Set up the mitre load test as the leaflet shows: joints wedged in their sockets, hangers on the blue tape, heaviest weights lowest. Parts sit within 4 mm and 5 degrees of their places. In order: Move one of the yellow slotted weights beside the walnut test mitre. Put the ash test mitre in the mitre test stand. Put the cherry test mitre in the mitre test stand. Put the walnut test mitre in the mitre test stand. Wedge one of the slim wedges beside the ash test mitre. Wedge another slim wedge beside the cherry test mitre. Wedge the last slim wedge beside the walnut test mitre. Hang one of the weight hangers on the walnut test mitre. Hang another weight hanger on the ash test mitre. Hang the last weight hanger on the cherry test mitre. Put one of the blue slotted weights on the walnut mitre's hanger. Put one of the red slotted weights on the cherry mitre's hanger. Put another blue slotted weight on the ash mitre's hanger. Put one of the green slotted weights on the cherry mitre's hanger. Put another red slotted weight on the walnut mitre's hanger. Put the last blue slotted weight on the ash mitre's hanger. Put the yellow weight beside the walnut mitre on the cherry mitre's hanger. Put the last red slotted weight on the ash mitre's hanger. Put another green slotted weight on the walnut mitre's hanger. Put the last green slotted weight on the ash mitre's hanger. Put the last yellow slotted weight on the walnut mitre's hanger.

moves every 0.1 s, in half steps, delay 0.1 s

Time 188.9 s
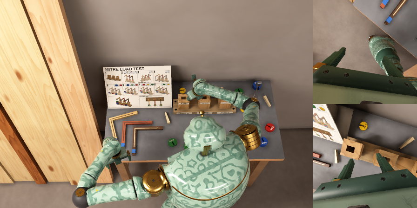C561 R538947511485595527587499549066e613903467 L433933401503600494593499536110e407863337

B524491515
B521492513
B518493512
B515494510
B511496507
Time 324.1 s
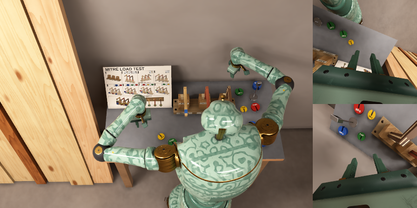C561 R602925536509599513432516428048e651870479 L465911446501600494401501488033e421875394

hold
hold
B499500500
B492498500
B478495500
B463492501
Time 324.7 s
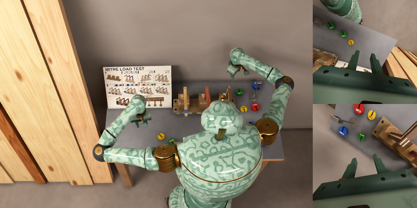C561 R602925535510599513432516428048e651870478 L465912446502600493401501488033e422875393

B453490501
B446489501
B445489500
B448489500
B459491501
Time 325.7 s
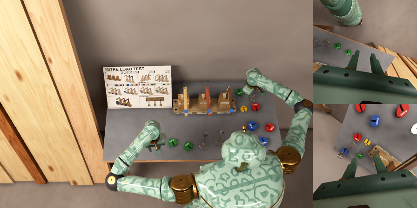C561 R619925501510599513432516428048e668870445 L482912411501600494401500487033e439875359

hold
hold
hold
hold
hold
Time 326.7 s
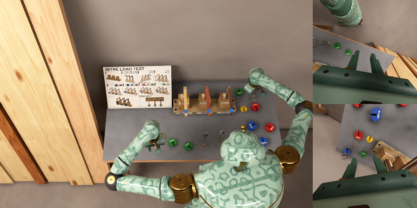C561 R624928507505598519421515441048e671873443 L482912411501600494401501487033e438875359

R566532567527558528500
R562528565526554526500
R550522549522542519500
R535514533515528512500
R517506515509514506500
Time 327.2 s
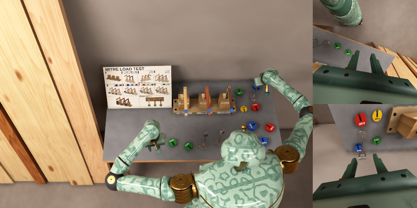C561 R640936523497592538401502487048e676878439 L482911411501600494401501487033e438875359

hold
hold
hold
R499516510500494500500
R498530520500488500500
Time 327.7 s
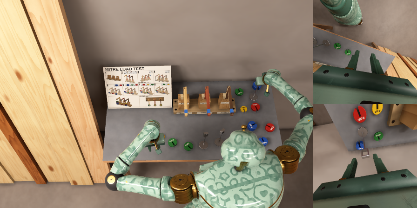C561 R642937526497591542400500493048e676879438 L482912411501600494401501487033e438875359

R496538524500486500500
R496536524502488499500
R496534519
R497528514
R499520510
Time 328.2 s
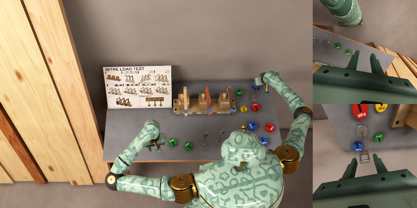C561 R641946531493591542401500483048e670883441 L482912411501600494401501487033e438875359

R499512506500500500500
R499504503
R500500500
hold
R502500499500500500475
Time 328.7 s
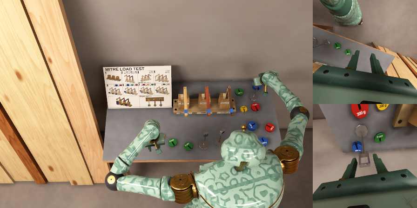C561 R640949533493591542401500483048e667885442 L482912411501600494401501487033e438875359

hold
hold
hold
hold
R499498498500500500495
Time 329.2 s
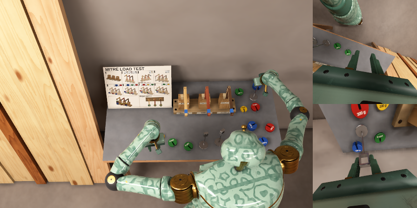C561 R641949533493591542401500483027e667885442 L482912411501600494401501487033e438875359

hold
hold
hold
R501478497
R497456492
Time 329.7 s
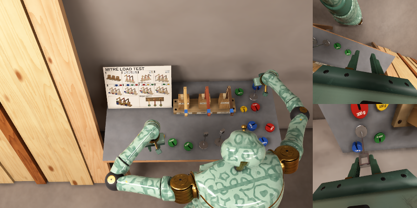C561 R640949533493591541401500483027e667885442 L482912411501600494401501487033e438875359

R483448468
R466452441497498499500
R451458415494498499500e546472476
R442462400493498500500
R436466391493496500500
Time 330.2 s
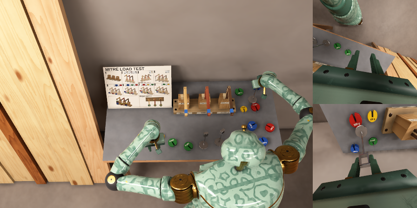C561 R633937519494592540402501483027e676879438 L482911411501600493401501487033e438875359

R435468389492496498500
R437468388493498500500
R440472386493500500500
R443478382491500501500
R445482379491502501500
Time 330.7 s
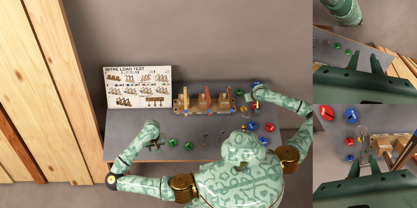C561 R617929490494594534402501481027e683875434 L482912411501600493401501487033e439875359

R448482379491502501500
R448484379493504500500
R442482385496510500500
R437484403502514499500
R433502450512518500500
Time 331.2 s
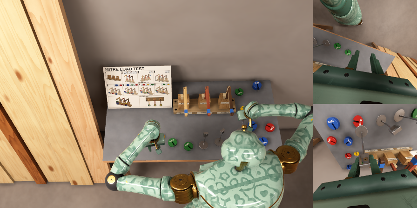C561 R603925459496595529401499487027e680873437 L482911411501600494401500487033e439875359

R437522497519520500500
R451528524517516501500
R468522527513510501500
R485512517
R496504505503502501500
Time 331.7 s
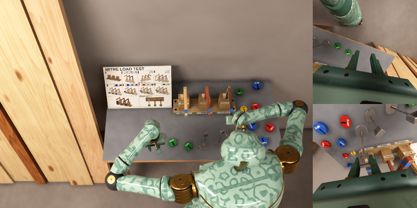C561 R591930460501591542400501500027e663876446 L482912411501600494401500487033e439875359

hold
hold
R499500517498500501500
R501504535495502503500
R503504538
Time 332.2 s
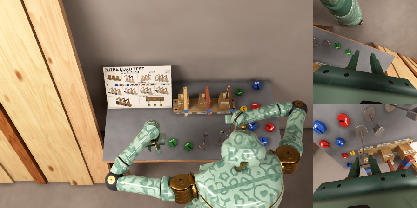C561 R590931462500591541400500501027e662877446 L482911411501600494401501487033e439875359

R503502531498500501500
R500498523
R501498521
R499498522
R502498525
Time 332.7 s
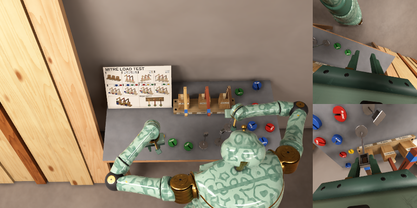C561 R591931470500592540400499501027e664877446 L482912411501600494401501487033e439875359

R502500525
R500502523
R500504514
R501506506
hold
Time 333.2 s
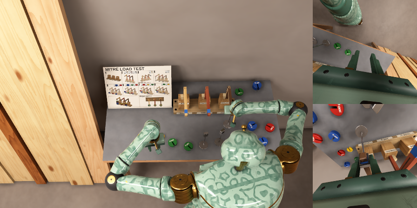C561 R591932475499592540400499501027e663878446 L482912411501600494401501487033e439875359

hold
hold
R499502498500500500521
hold
R500500500
hold
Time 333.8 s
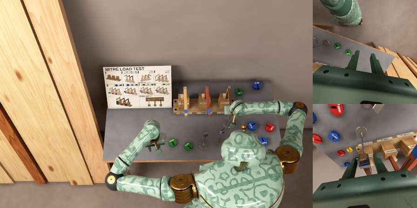C561 R591933475499592540400499501048e663879446 L482912411501600494401501487033e439875359

hold
Le505520504
Le507530507
L502500499500500500515e509534506
R502482492 L528510511508500502500e517544523
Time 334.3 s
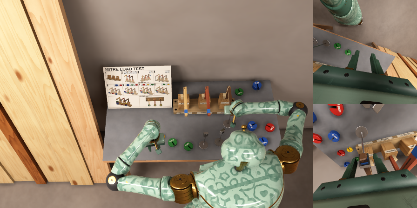C561 R591933476499592540400499501048e663879446 L482911411501600494401501487033e439879360

R503458479 L572526528521498503500e531560549
R521446466492494498500 L603538539529498505500e545570568
R545446455482486497500 L614540542532496506500e557570575
R575452443471476495500 L614538542531496504500e567566573
R600458433461468491500 L614538542533498503500e577566570
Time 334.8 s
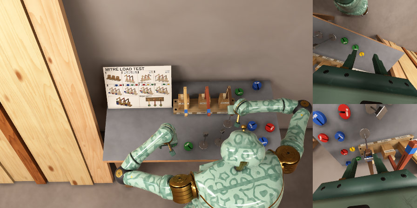C561 R595923469498594535400500496048e669872444 L500919419498599511401499486048e448894373

R613462429456464490500 L614538542534498505500e585566564
R613464429454462491500 L613538540534498505500e596566555
R595468440461468494500 L612538543534498505500e605570540
R567478456471478495500 L611538541533498503500e616578519
R538486474483488496500 L610536540533498503500e625584500
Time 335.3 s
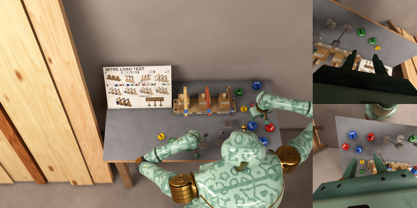C561 R622913453499600501406500466048e690864428 L529929430492592538402499483048e471910389

R515494490 L606534537531498504500e611562496
L590528531527498505500
R500500500499500498500 L565518521521500503500e549508510
L534510512513502501500e522502505
L512504504
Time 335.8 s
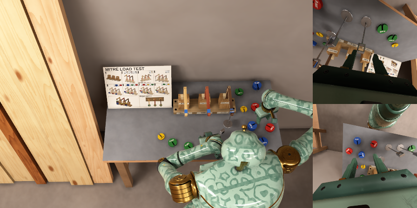C561 R627912450501600494408499461048e693863425 L553937439488580558402500480048e496923391

hold
hold
L499502503
L499514513
L496524524
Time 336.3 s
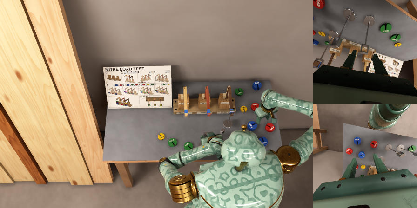C561 R627912450501600494408499461048e693863425 L555938440488579560402500481048e497923391

L495530529
L494530528500502500500
L495526522
L496522517
L497516511
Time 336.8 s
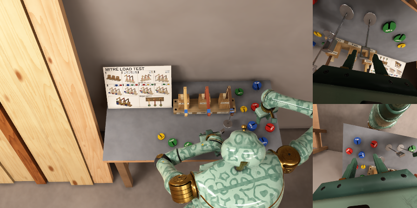C561 R627912450502600494408499461048e693863425 L554945447488579560402500481048e492918395

L498510508
hold
hold
hold
L500500500500500500475
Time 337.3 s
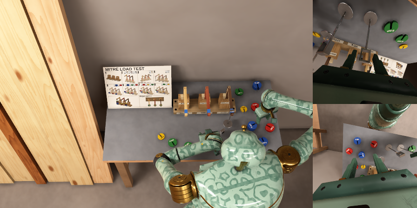C561 R627912450501600494408499461048e693863425 L553948449488579560402500481048e491918395

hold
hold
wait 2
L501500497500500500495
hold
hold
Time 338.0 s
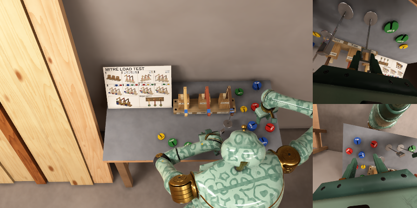C561 R627912450501600494408499461048e693863425 L553948449489579561402500481027e491918395

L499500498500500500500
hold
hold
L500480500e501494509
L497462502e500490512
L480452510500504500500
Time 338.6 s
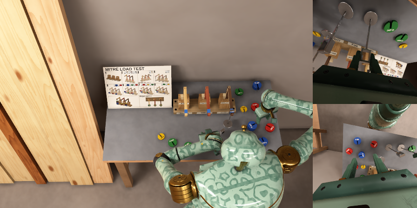C561 R627912450501600494408499461048e693863425 L553945449489579561402500481027e491917396

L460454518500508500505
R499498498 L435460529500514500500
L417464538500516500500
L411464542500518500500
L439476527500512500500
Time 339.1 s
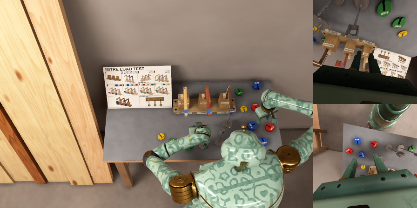C561 R627912450501600494408499461048e693863425 L538935456495579561400500492023e478909396

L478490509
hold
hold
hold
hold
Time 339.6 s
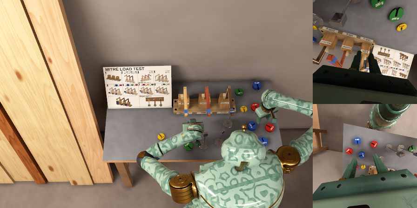C561 R627912450501600494408499461048e693863425 L533932458497579562400500495023e471905394

hold
hold
hold
L533506474489492497525
L567514449479484497500
L584516438475480497500
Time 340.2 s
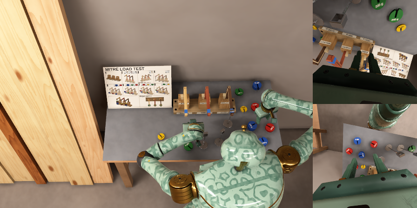C561 R626911450502600494408499461048e693863425 L535933456497580559400501493025e473906395

L581516442475480497500e582508541
L561512455480486498500e561496533
L537508469486490500500e538494523
L518502484
hold
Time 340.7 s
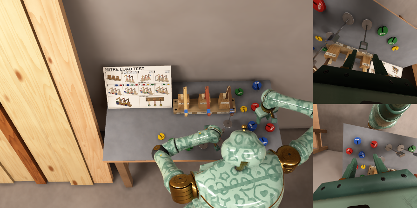C561 R627912450502600494408499461048e693863425 L553937444491590542402500479048e490908404

hold
hold
L500520507
L501542516
L500548519500498500500
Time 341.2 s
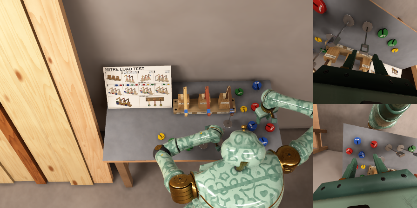C561 R627912450501600494408499461048e693863425 L554939444491591541402500478048e491909404

L499542517
L499530513
L497518507
L498508504
hold
